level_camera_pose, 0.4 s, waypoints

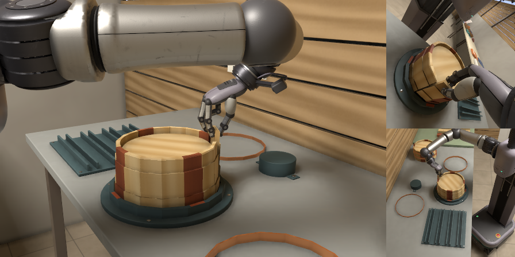R 48 250 801, -10 99 5, -98 -9 -15, 4, tips 13 30 104, 20 47 106, 5 47 105, -9 37 47. Base. Camera 380, 0 29 96, 100 0 0
R512562450490599505402491485004t500500500i500500500m500500500r500500500 B500500500

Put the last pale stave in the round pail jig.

R512565450490599505402491484000t501513496i499493497m500496498
